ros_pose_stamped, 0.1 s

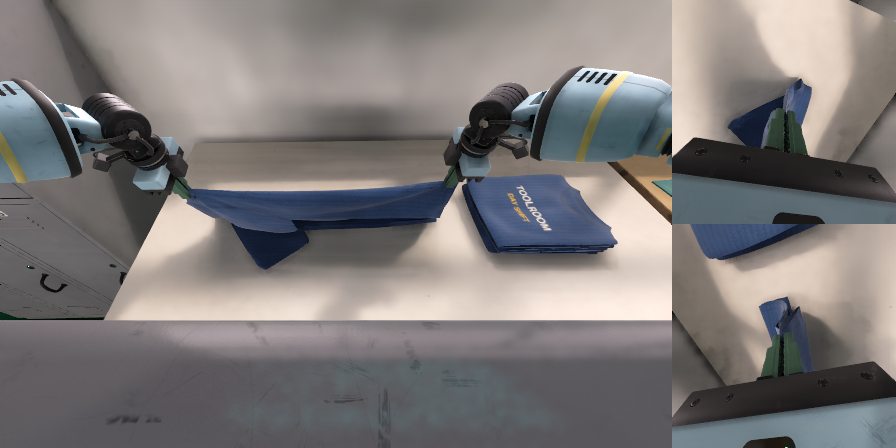R 566 -281 995, 21 0 -98, -98 1 -21, 4. L 527 354 996, 21 -1 -98, 98 1 21, 4. Base. Head 0 52. Camera 91 0 1432, 62 0 -79, 0 -100 0
right_pose: {position: {x: 0.5657, y: -0.2806, z: 0.9953}, orientation: {x: -0.700, y: 0.706, z: -0.074, w: 0.076}}
right_gripper: {position: 0.0036}
left_pose: {position: {x: 0.5272, y: 0.3541, z: 0.9962}, orientation: {x: 0.700, y: 0.706, z: 0.071, w: 0.078}}
left_gripper: {position: 0.0036}
base: {forward: 0.0000, left: 0.0000, turn_left: 0.000}
head: {pan: 0.000, tilt: 0.908}

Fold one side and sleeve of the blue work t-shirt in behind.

right_pose: {position: {x: 0.5795, y: -0.2806, z: 1.0062}, orientation: {x: -0.700, y: 0.705, z: -0.080, w: 0.082}}
right_gripper: {position: 0.0024}
left_pose: {position: {x: 0.5392, y: 0.3540, z: 1.0072}, orientation: {x: 0.701, y: 0.706, z: 0.071, w: 0.078}}
left_gripper: {position: 0.0000}
base: {forward: 0.0001, left: 0.0001, turn_left: 0.000}
